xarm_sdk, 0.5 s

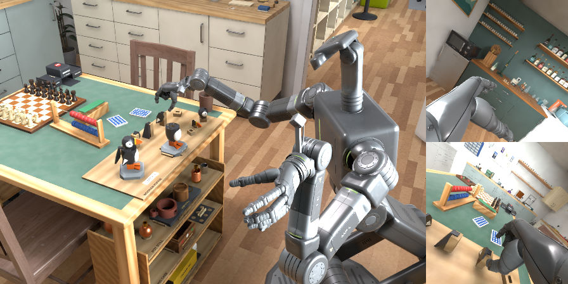R 632 -572 420, 32 -14 -94, 77 -54 34, 34, tips 15 13 125, 15 80 125, 6 44 74, -10 40 66, -22 39 60. L 482 455 729, 97 10 -22, 8 -99 -13, 96, tips 15 12 123, 21 -106 124, 4 -106 125, -13 -107 122, -28 -104 102. Base. Camera 627 1133 1295, -11 -84 -53, -99 12 1
right.set_servo_cartesian([632.2, -572.2, 419.8, 159.8, -3.5, 56.4])
right.set_gripper_position(301)
right.move_thumb(14.7, 12.9, 124.5)
right.move_index(15.0, 80.3, 125.4)
right.move_middle(6.4, 43.6, 74.2)
right.move_ring(-9.9, 39.9, 65.8)
right.move_little(-21.6, 39.3, 59.6)
left.set_servo_cartesian([482.1, 455.1, 728.5, -148.9, -75.0, -25.8])
left.set_gripper_position(850)
left.move_thumb(15.1, 12.1, 123.1)
left.move_index(21.1, -105.8, 124.2)
left.move_middle(4.0, -106.3, 125.3)
left.move_ring(-12.5, -106.8, 121.6)
left.move_little(-28.2, -104.5, 102.2)
base.move(0.0, 0.0, 0.0)

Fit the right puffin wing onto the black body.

right.set_servo_cartesian([635.0, -574.2, 407.1, 159.9, -2.8, 57.6])
right.move_thumb(14.8, 13.1, 124.6)
right.move_index(15.0, 80.1, 125.4)
right.move_middle(6.4, 43.2, 74.8)
right.move_ring(-9.9, 40.0, 65.6)
right.move_little(-21.4, 39.3, 59.6)
left.set_servo_cartesian([482.1, 455.2, 728.4, -149.0, -75.0, -25.7])
base.move(0.0, -0.1, 0.0)
